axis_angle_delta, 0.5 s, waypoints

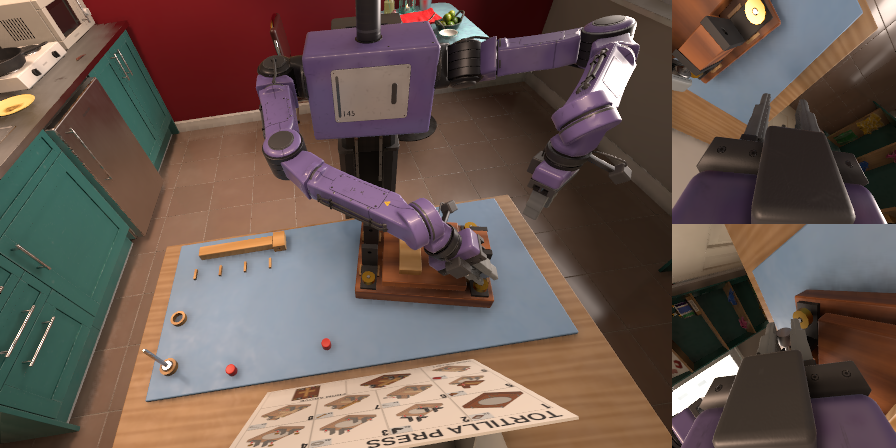R 587 207 106, 10 70 -70, -9 -70 -71, 21. L 463 335 168, 0 0 -100, -65 76 0, 38. Base. Camera 950 -42 709, -65 -8 -76, -1 100 -9

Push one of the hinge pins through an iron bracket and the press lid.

right position: -1.4 0.2 0.0; rotation: 0.45 0.62 0.64 0.1; gripper: 0.0
left position: 0.0 0.0 0.0
base: 0.0 0.0 0.0
